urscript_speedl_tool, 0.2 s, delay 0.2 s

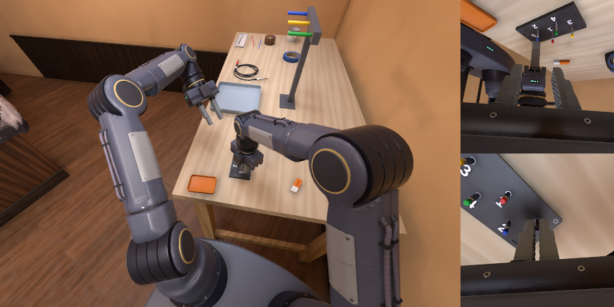R 54 592 392, 0 100 0, 65 0 -76, 5. L -55 463 522, 46 71 -54, 76 0 65, 36. Camera 627, 0 79 62, 100 0 0

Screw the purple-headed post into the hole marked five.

speedl(in_tool([0.000, 0.000, 0.000, 0.00, 0.00, 0.00]), a=5) # right
rq_move(199) # right
speedl(in_tool([0.000, 0.000, 0.000, 0.00, 0.00, 0.00]), a=5) # left
rq_move(172) # left
